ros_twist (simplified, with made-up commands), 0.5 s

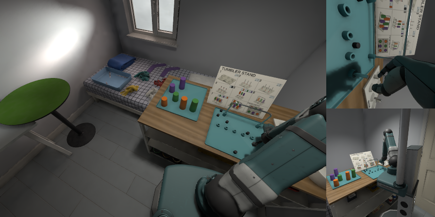R 445 -406 94, 0 -72 -69, 100 -2 2, 13, tips 15 27 124, 16 66 126, 6 43 74. Base. Camera 13 188 769, 60 12 -79, 20 -98 0

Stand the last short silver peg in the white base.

twist: {linear: {x: -0.008, y: 0.029, z: -0.005}, angular: {x: -0.05, y: 0.03, z: 0.06}}
gripper: {position: 0.013}
thumb: {thumb_x: 0.000, thumb_y: 0.000, thumb_z: 0.000}
index: {index_x: -0.002, index_y: 0.000, index_z: 0.000}
middle: {middle_x: 0.000, middle_y: 0.000, middle_z: 0.000}
cmd_vel: {linear: {x: 0.000, y: 0.000}, angular: {z: 0.000}}
